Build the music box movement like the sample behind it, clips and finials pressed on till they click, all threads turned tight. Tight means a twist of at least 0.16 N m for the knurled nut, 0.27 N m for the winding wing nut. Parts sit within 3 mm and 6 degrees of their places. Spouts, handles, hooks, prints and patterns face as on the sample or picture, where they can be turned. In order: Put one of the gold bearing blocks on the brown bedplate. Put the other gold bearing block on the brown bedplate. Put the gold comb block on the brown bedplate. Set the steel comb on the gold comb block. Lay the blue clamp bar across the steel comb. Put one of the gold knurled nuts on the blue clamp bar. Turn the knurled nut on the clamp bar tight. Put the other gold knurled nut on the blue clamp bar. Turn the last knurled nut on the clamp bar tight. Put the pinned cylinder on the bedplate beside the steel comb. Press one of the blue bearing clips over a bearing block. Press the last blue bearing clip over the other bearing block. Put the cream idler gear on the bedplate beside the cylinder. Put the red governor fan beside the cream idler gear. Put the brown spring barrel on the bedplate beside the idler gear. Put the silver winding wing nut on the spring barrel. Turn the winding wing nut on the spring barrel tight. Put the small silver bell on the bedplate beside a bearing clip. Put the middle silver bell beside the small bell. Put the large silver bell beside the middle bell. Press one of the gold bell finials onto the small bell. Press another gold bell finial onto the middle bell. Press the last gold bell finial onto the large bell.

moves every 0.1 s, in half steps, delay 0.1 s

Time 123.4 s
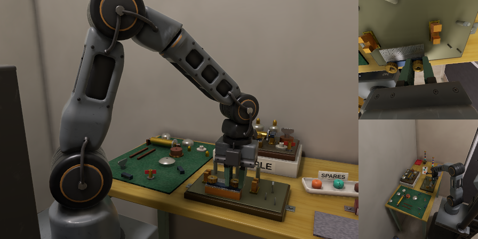C515 R535587416501600500583499444022e471488391

R501506497500568500500
hold
hold
hold
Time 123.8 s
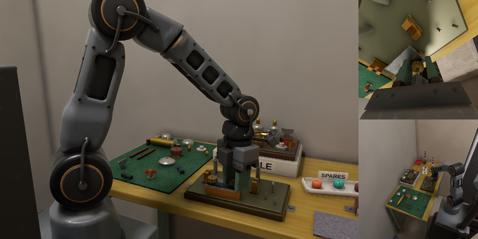C515 R536588415501600500554500416032e472488391

hold
hold
R501500502500456500500
R501500502500414500500
R500500500500396500500
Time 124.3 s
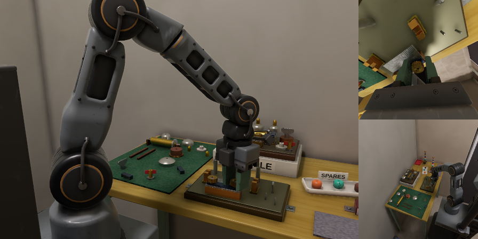C515 R536588416501600500578499437032e472488391

R500500500500396500500
R500500500500396500500
R500500500500394500500
R500500500500394500500
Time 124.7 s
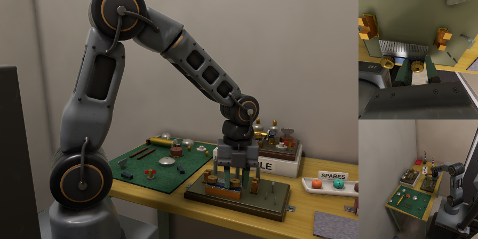C515 R536588416501600500600499509032e472488391

R500500500500394500500
R500500500500396500500
R500500500499396498500
R500500500499396498500
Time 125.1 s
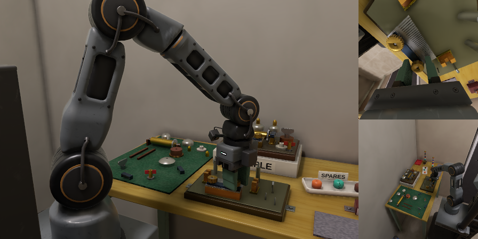C515 R536588416501600500564499577032e472488391

R500500500498396501500
R500500500498396501500
R500500500500394500500
R500500500500394500500
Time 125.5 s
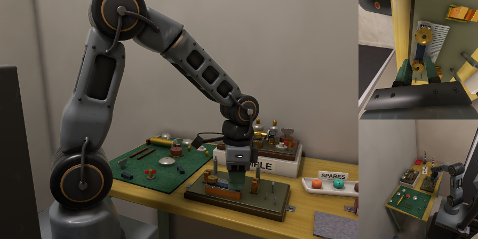C515 R536588416501600500490500600032e472488391

R500500500500396500500
R500500500500394500500
R500500500498394501500
R500500500498396501500
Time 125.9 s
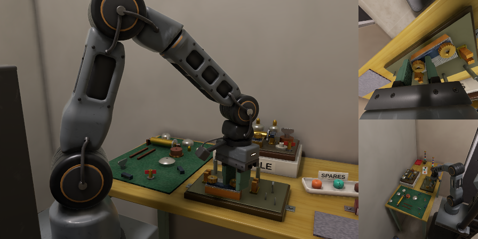C515 R536588416501600500423501564032e472488391

R500500500500396500500
R500500500500396500500
R500500500500394500500
R500500500500394500500
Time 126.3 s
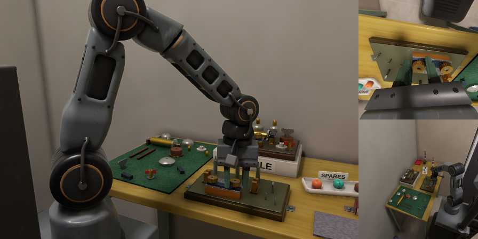C515 R536588416501600500400501491032e472488391

R500500500500396500500
R500500500500394500500
R500500500500394500500
R500500500500394500500
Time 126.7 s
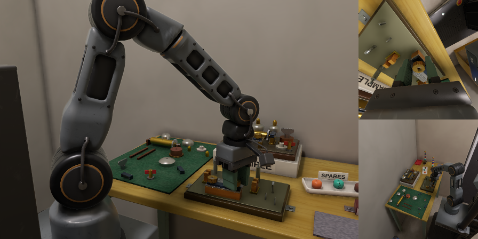C515 R536588416501600500436501423032e472488391

R500500500500396500484
R500500500500394500500
R500500500500400500500
R500500500500440500500
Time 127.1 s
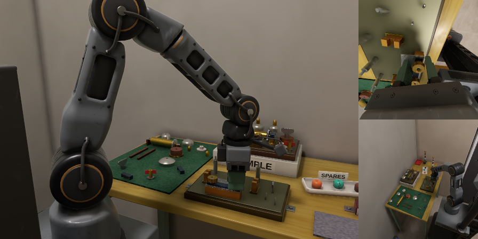C515 R536588416501600500507500400032e472488391

R500500500500478500500
hold
hold
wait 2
R500500500500544500490
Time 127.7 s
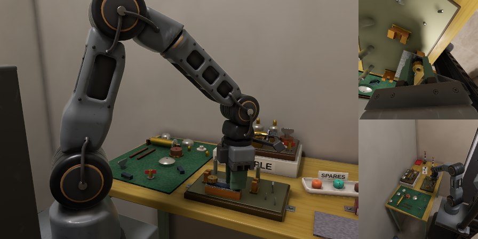C515 R536588416501600500517500401022e472488391

R500500500500588500500
R500500500500604500500
R500500500500604500500
R500500500500606500500
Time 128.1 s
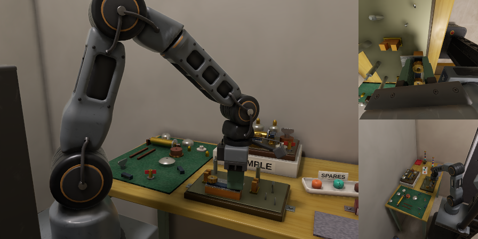C515 R536588415501600500457500410022e472488391

R500500500500604500500
R501500502500606500500
R501500502500606500500
R501500502500606500500
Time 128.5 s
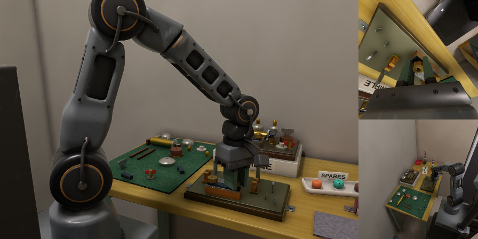C515 R535588415501600500406501466022e472488391

R503500501500604500500
R503500501500606500500
R504500502500606500500
R504500502500604500500
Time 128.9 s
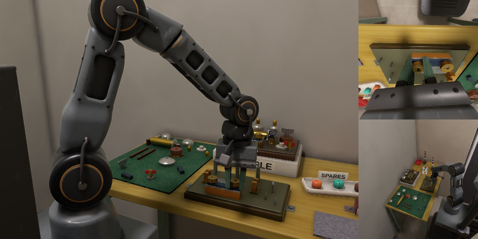C515 R535588415501600500409500542022e472488391

R504500502500604500500
R506500501500606500500
R506500501500606500500
R506500501499606498500
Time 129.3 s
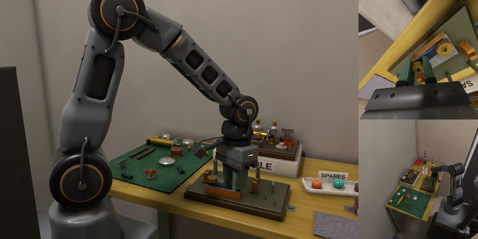C515 R535588415500600500465500594022e472488391

R504500500499606498500
R504498500500606500500
R506498499500606500500
R506498499499604498500
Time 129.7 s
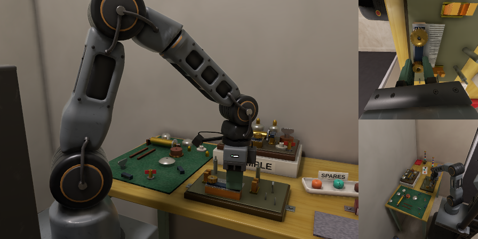C515 R535588416500600500542500591022e472488391

R506498499499606498500
R505498497499606498500
R505498497499604498500
R503498498500604500500
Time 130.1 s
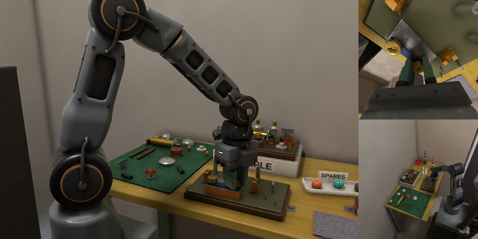C515 R535588416501600500594500535022e472488391

R503498498499604498500
R502498496499606498500
R502498496500606500510
R502498496500606500500
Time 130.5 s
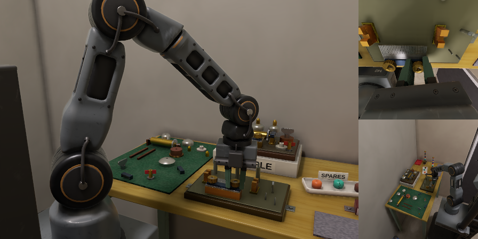C515 R535588416501600500591499458022e472488391

R502498496499598498500
R501498497500562500500
hold
hold
